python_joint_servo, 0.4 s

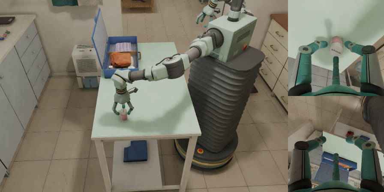R joints 83 57 -54 142 137 -127 2, 379 -223 1080, 34 13 -93, -56 82 -9, 60, tips 0 -38 147, 33 19 147, -33 19 147. L joints 68 105 -91 74 127 -84 10, 183 747 903, 0 -1 -100, -94 -34 0, 52, tips 0 34 147, 29 -17 147, -29 -17 147. Torso joints 378. Base. Camera -601 1302 1855, 55 -51 -66, -68 -73 -1
right.servo_j([1.443, 0.995, -0.947, 2.483, 2.387, -2.215, 0.038])
right.gripper.move(0.060)
right.move_thumb(0.000, -0.038, 0.147)
right.move_index(0.033, 0.019, 0.147)
right.move_middle(-0.033, 0.019, 0.147)
left.servo_j([1.188, 1.840, -1.583, 1.294, 2.209, -1.468, 0.183])
left.gripper.move(0.052)
left.move_thumb(0.000, 0.034, 0.147)
left.move_index(0.029, -0.017, 0.147)
left.move_middle(-0.029, -0.017, 0.147)
torso.move(0.378)
base.move(0.000, 0.000, 0.000)

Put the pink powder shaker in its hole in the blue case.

right.servo_j([1.442, 0.996, -0.946, 2.483, 2.387, -2.215, 0.038])
right.move_index(0.033, 0.019, 0.146)
left.servo_j([1.187, 1.835, -1.601, 1.290, 2.206, -1.444, 0.172])
left.move_index(0.030, -0.017, 0.147)
left.move_middle(-0.030, -0.017, 0.147)
